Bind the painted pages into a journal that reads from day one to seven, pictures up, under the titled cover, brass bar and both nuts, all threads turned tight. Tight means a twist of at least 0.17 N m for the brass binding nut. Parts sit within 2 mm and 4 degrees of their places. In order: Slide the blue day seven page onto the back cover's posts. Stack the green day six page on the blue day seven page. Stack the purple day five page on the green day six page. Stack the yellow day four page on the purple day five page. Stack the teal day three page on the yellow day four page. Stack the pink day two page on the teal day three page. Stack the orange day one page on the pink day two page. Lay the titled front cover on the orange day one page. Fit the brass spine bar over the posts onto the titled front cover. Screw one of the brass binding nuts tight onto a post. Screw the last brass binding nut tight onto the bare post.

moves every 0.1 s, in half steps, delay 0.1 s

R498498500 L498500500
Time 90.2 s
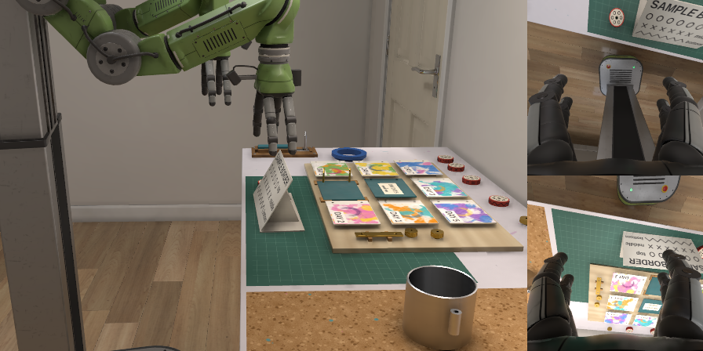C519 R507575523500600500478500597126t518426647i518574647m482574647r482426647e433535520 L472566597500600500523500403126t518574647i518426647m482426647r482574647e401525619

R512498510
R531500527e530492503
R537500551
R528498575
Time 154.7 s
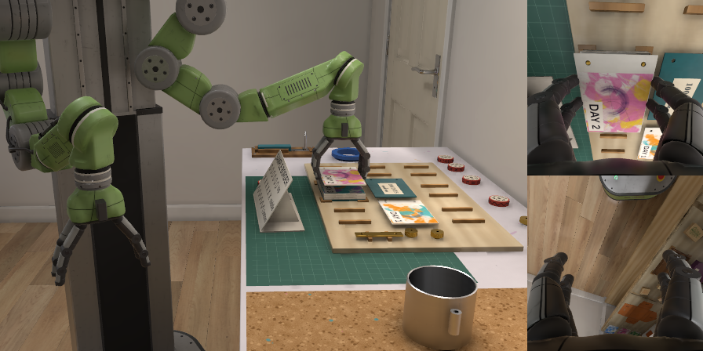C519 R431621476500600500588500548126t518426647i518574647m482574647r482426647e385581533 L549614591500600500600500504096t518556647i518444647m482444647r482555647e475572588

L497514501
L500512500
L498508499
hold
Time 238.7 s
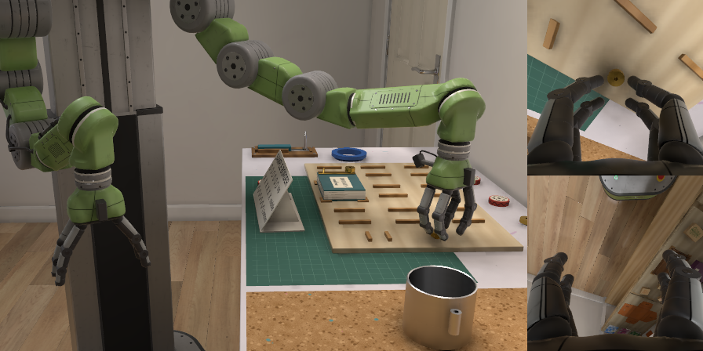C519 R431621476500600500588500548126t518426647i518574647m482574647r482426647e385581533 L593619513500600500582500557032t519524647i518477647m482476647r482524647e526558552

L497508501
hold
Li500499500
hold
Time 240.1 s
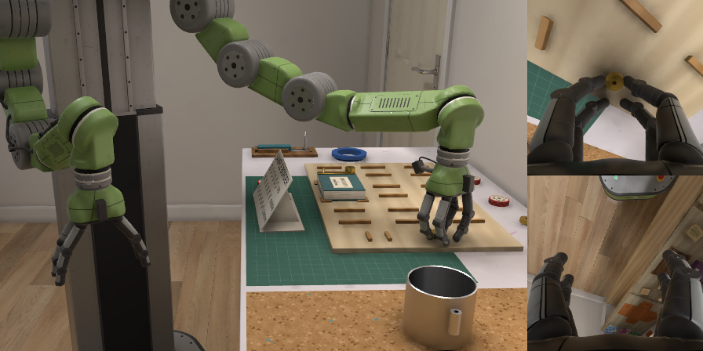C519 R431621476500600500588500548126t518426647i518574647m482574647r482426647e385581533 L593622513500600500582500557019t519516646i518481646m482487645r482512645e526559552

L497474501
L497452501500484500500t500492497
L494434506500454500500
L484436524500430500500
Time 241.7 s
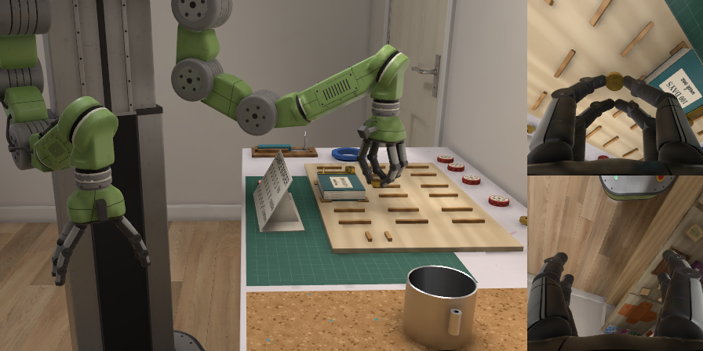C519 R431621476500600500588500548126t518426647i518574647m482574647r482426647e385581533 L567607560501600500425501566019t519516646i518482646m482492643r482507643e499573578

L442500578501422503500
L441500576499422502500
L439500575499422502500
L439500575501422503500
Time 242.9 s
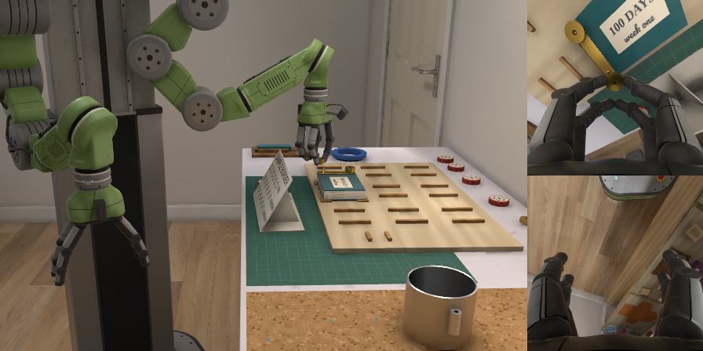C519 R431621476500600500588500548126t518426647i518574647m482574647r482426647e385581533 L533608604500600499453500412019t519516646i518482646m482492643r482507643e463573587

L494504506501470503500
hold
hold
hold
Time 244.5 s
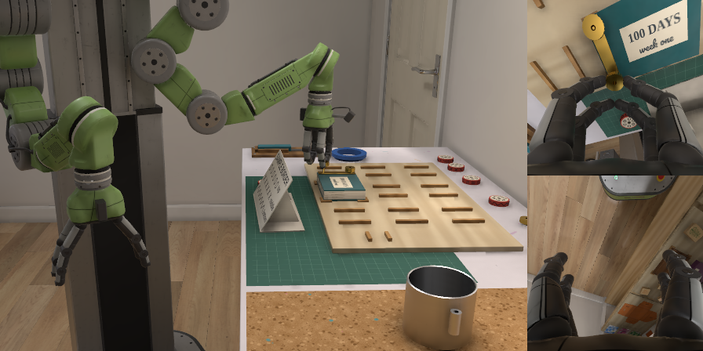C519 R431621476500600500588500548126t518426647i518574647m482574647r482426647e385581533 L536610603499600500465500406019t519516646i518482646m482492643r482507643e466575588

L497510501
L499510502
L500508500
L498504499501504498500
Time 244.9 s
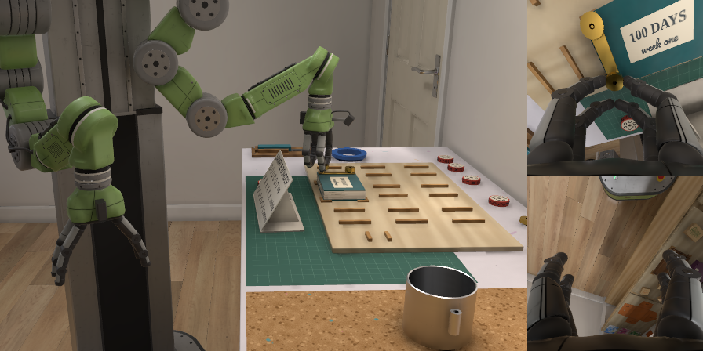C519 R431621476500600500588500548126t518426647i518574647m482574647r482426647e385581533 L536612603499600500465500406019t519516646i518482646m482492643r482507643e466576588

L499502504501528498500
L501500509498556499500
L505498512500582500500
L507498513500600500500
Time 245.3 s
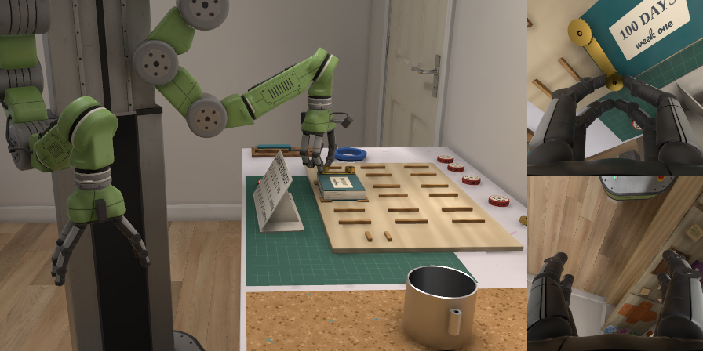C519 R431621476500600500588500548126t518426647i518574647m482574647r482426647e385581533 L537613604500600500433500426019t519516646i518482646m482492643r482507643e466576588

L509498511500610500500
L512498508500612500500
L513498506500610500500
L512498502500612500500
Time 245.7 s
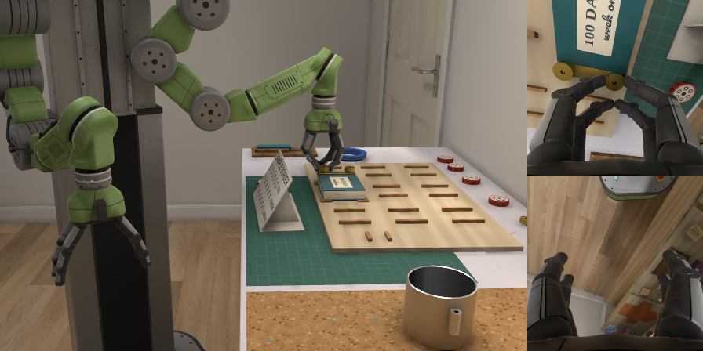C519 R431621476500600500588500548126t518426647i518574647m482574647r482426647e385581533 L540613606499600500400499499019t519516646i518481646m482492643r482507643e468571588

L513498500501612498500
L511498497501612498500
L508498494500610500500e508492502
L507498492500610500500e508498500
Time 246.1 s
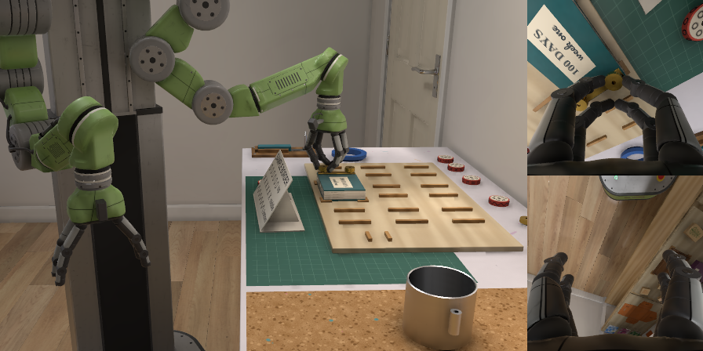C519 R431621476500600500588500548126t518426647i518574647m482574647r482426647e385581533 L542613605500600500425500566019t519515646i518480647m482492643r482507643e469569588

L505500489500612500500e506500500
L504498489500612500500e503498499
L500498487500612500500e500500500
L496498486500612500500e496502499
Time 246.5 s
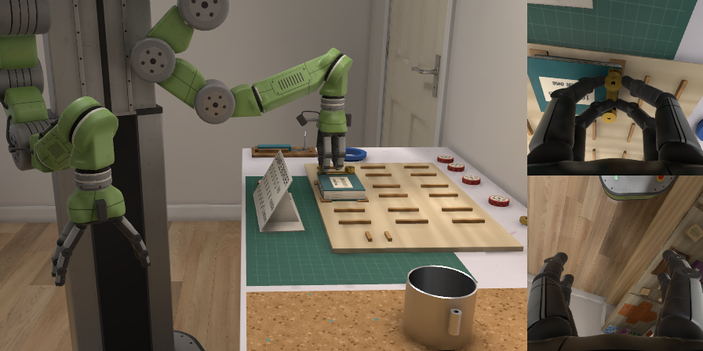C519 R431621476500600500588500548126t518426647i518574647m482574647r482426647e385581533 L544613602500600500508500600019t519515646i518480647m482492643r482507643e471568588

L493498487500612500500e494504498
L491498489500612500500t500494498i500514495e490502497
L487498490501612498500e486500498
L485498493501610498500e484502497
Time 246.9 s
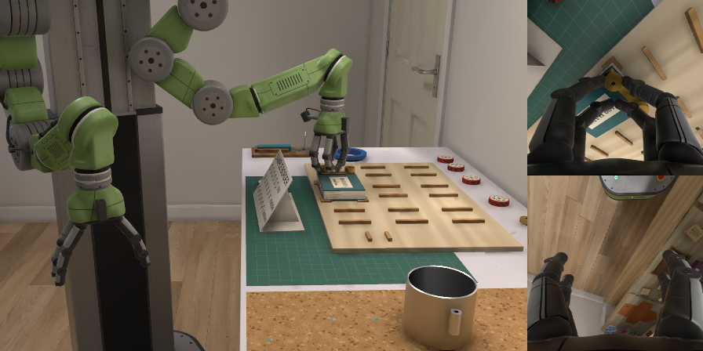C519 R431621476500600500588500548126t518426647i518574647m482574647r482426647e385581533 L543613599500600500572500569019t519515646i518480647m482492643r482507643e470569588

L485500495502612501500e486502498
L484500499502612501500e486504498
L482498503500612500500e486502498
L482498505500610500500e484500497
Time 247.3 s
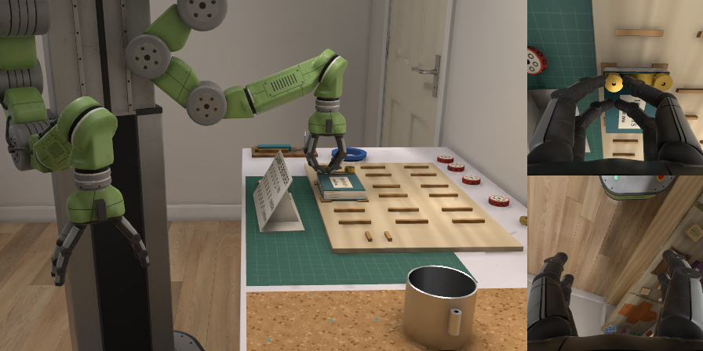C519 R431621476500600500588500548126t518426647i518574647m482574647r482426647e385581533 L540613597500600500599500483018t519516646i518481646m482492643r482507643e466569587

L483498507500612500500e486500498
L484498510500612500500e488502498
L488498513500612500500e490500497
L489500515500610500500e492498498
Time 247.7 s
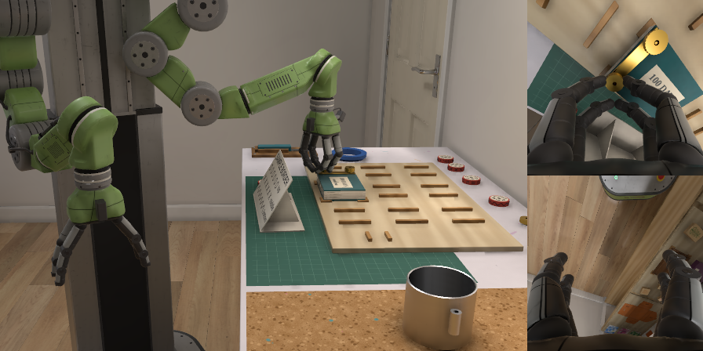C519 R431621476500600500588500548126t518426647i518574647m482574647r482426647e385581533 L537613599500600500554500416018t519516647i518482646m482492643r482507643e463569587

L493500517500610500500e496496499
Re500502500 L495498515500604500500e496490499
L497498510500566500500
hold
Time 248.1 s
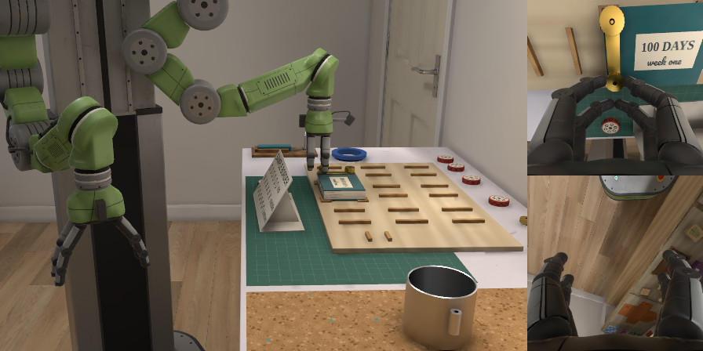C519 R431621476500600500588500548126t518426647i518574647m482574647r482426647e385581533 L536613602500600500491500400018t519516647i518482646m482492643r482507643e463568587

L497498501500504500500
hold
hold
L498500499501494498500t500494498i500509497
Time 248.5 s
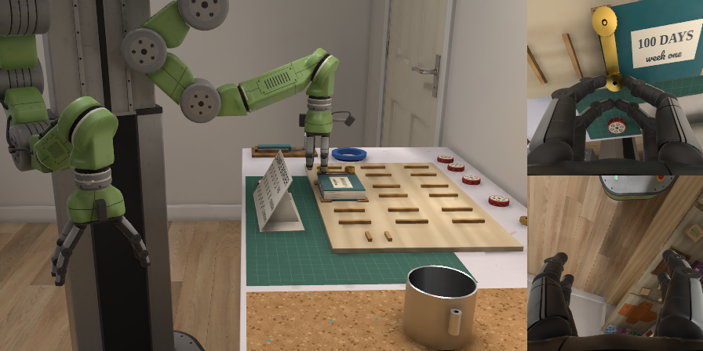C519 R431621476500600500588500548126t518426647i518574647m482574647r482426647e385581533 L536613602500600500486499401018t519516647i518482646m482492643r482507643e463567587

L499500497501482498500t500498499i500503499
L498498493500444500500t500501500i500499500m500499500r500501500
L500498487500408500500t500501500i500499500m500498500r500502500
L504498487500390500500t500502500i500498500m500497500r500503500
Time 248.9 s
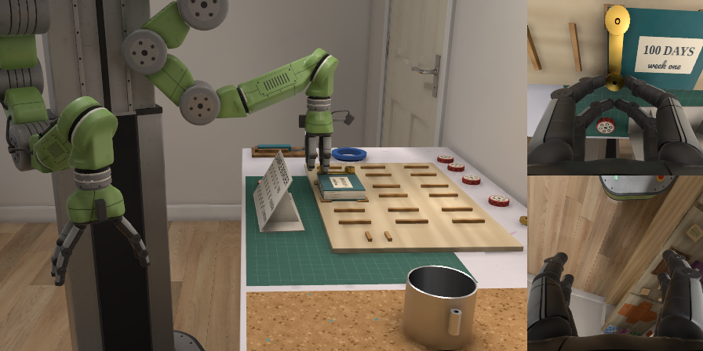C519 R431621476500600500588500548126t518426647i518574647m482574647r482426647e385581533 L536613600500600500525500403022t519518647i518480647m482491643r482508643e463570587

L506498487500386500500t500502500i500498500m500497500r500503500
Re500502500 L510498488500386500500t500505500i500495500m500492501r500508501e512510502
L513498492500388500500i500496500m500490502r500511502e514500502
Re500502500 L513500493498388499500i500499500m500490503r500510503e514494502
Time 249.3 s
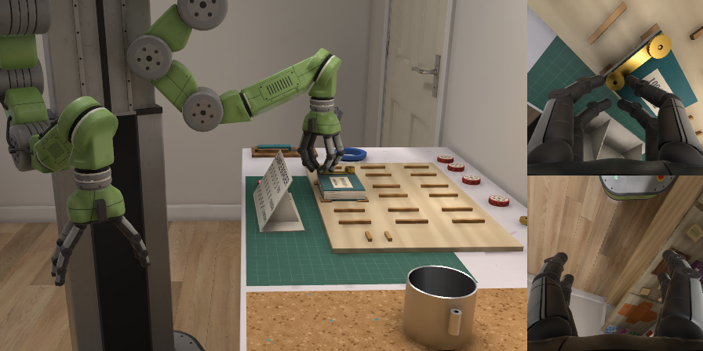C519 R431621476500600500588500548126t518426647i518574647m482574647r482426647e385582533 L538613598500600501584500445029t519522647i518477647m482486644r482513644e464573587

L514500496498386499500r500507502e514496502
L516498501500386500500m500496502r500504502e516498503
Re500502500 L515498507500386500500r500503501e516496503
L513498510500386500500e514498502
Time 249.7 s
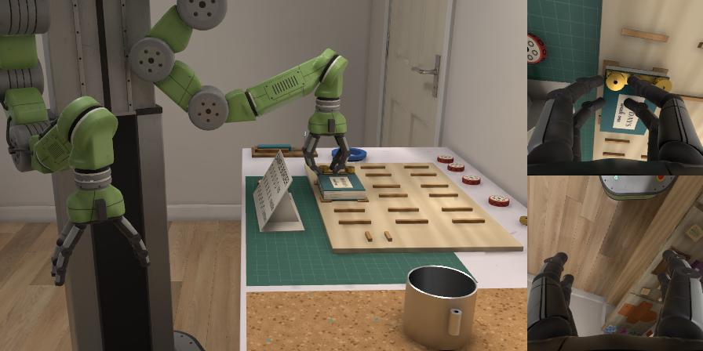C519 R431621476500600500588500548126t518426647i518574647m482574647r482426647e385582533 L542613597500600500593500536031t519524647i518477647m482477647r482522647e468572588

L513500512500386500500m500499500e514500502
L510500514500388500500e512500502
L505498516500388500500e510500503
L503498518500386500500e508502502
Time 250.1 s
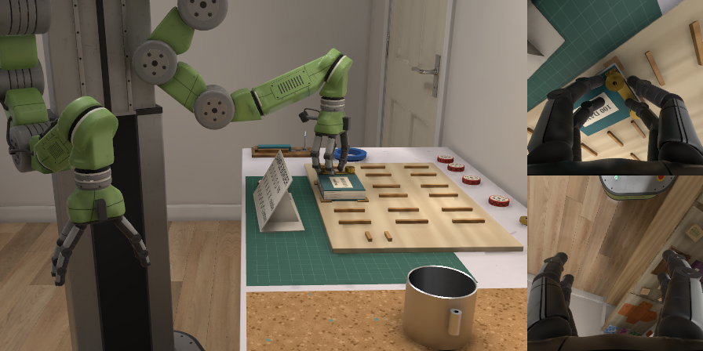C519 R431621476500600500588500548126t518426647i518574647m482574647r482426647e385582533 L544613600500600500535500594031t519524647i518477647m482477647r482523647e471572588

L500500519500386500500e504500501
L497498518501386498500e499498502
L493498517501388498500e497500501
L489498515500388500500e496502501
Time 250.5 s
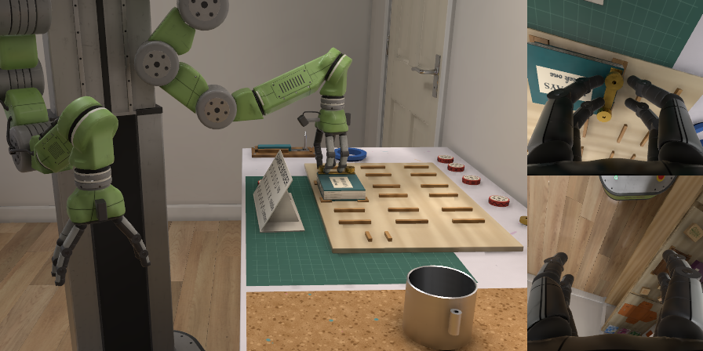C519 R431621476500600500588500548126t518426647i518574647m482574647r482426647e385582533 L544613604500600500453500589031t519524647i518477647m482477647r482523647e471572589

L487500515500386500500e494500500
L484500512500386500500e490498499
L483500507500388500500e486498498
L482498503500388500500e486502498
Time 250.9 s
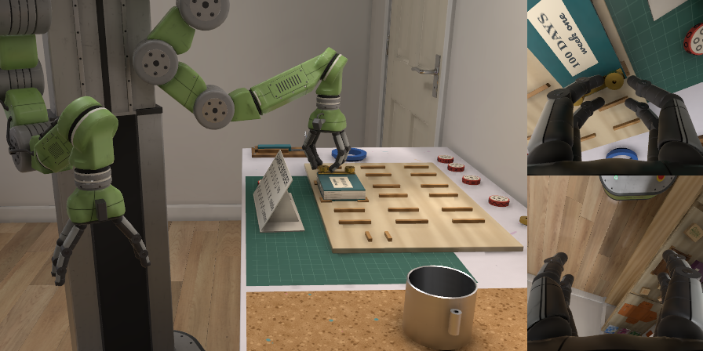C519 R431621476500600500588500548126t518426647i518574647m482574647r482426647e385582533 L541613606500600500403500524031t519524647i518477647m482477647r482523647e469572588

L481500500500386500500e485504495
L480500498500386500500e483504495
L483500495500394500500e487506496
L491500495500434500500e492506498
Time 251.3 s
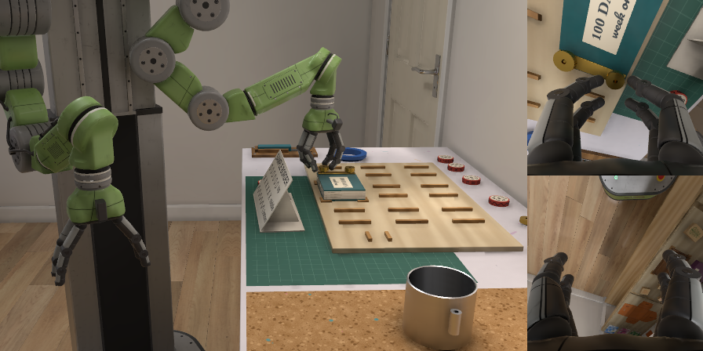C519 R431621476500600500588500548126t518426647i518574647m482574647r482426647e385582533 L537613606500600500416500445031t519524647i518477647m482477647r482523647e466573588

L496500499500476500500
hold
hold
L500498500t500496500i500503500m500503500r500497500
Lt500494500i500505500m500506500r500495500
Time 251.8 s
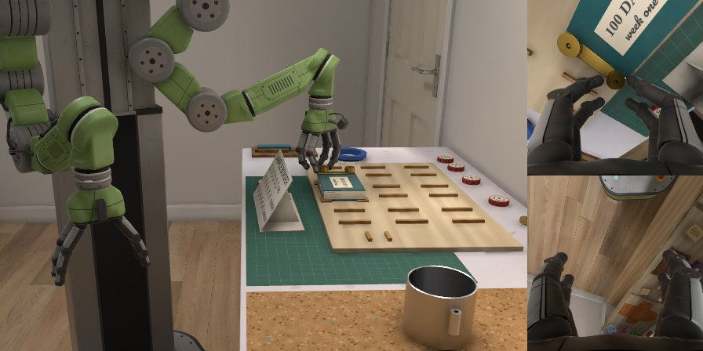C519 R431621476500600500588500548126t518426647i518574647m482574647r482426647e385582533 L537613605500600500423500436031t519524647i518477647m482477647r482523647e466573587

Lt500494500i500505500r500495500
Lt500494500i500505500m500506500r500495500
Lt500499500i500505500m500505500r500495500
Lt500496499i500504499m500504499r500497499
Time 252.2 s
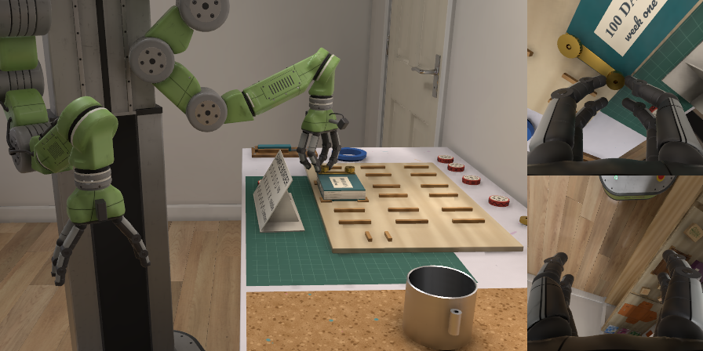C519 R431621476500600500588500548126t518426647i518574647m482574647r482426647e385582533 L537613605500600500423500437021t519518647i518481647m482483647r482517647e466573588

Lt500492497i500509497m500508497r500492497
Lt500488495i500514494m500512494r500488495
L501500503500508500500i500514494m500511495r500489495
L506500506500546500500t500487495i500516494m500508497r500492497
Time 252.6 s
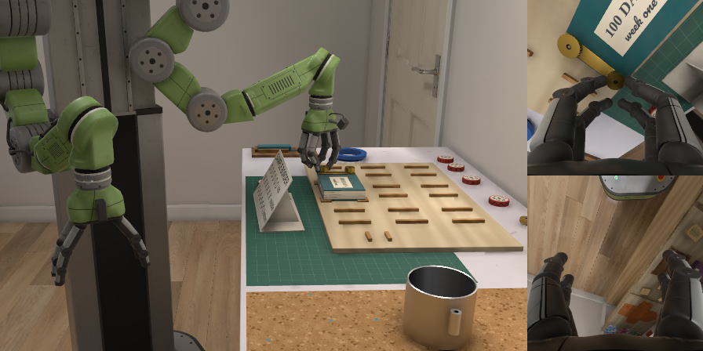C519 R431621476500600500588500548126t518426647i518574647m482574647r482426647e385582533 L537613605500600500423500437019t519517647i518483647m482491644r482510644e466573588

L512498508500590500500
L515500505498610499500
L516500503498614499500
L517498499500614500500
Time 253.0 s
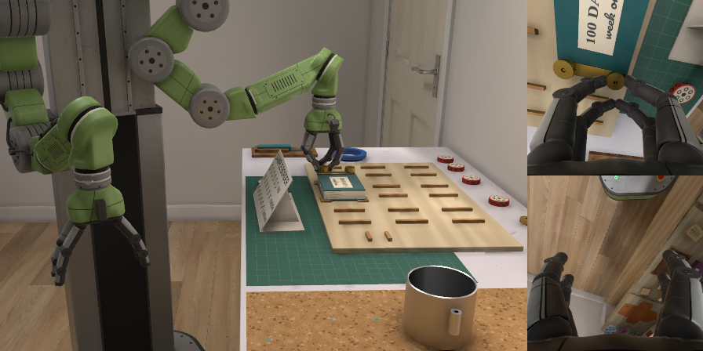C519 R431621476500600500588500548126t518426647i518574647m482574647r482426647e385582533 L540613606499600500400499497018t519517647i518483646m482494643r482507643e468569588

L516498495501614498500e512496502
L513498492501614498500e510502501
L512500489500614500500e508500500
L509500486500614500500e506500500
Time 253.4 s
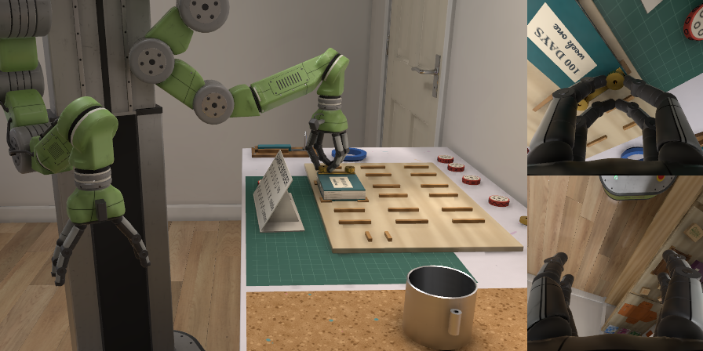C519 R431621476500600500588500548126t518426647i518574647m482574647r482426647e385582533 L543613605500600500432500573018t519516647i518482647m482494643r482507643e471568589

L505498485500614500500e503502499
L501498484500614500500e498500499
L497500484500614500500e494500498
L492500485500614500500e492502498
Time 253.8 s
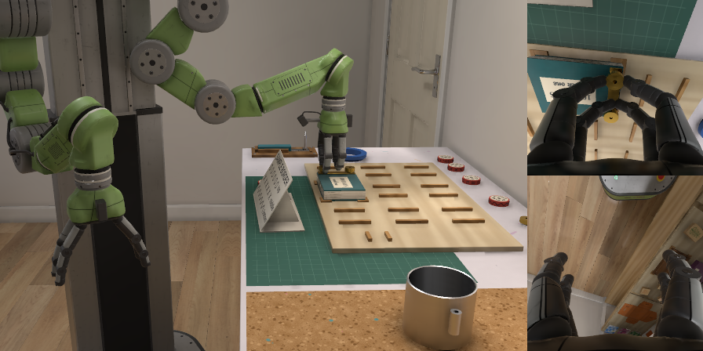C519 R431621476500600500588500548126t518426647i518574647m482574647r482426647e385582533 L545613601500600500510500599018t519516647i518482647m482494643r482507643e471568588

L490498486500614500500e490504497
L487498490500614500500e488504498
L484500491500614500500e484500497
L481500494500614500500e482498497
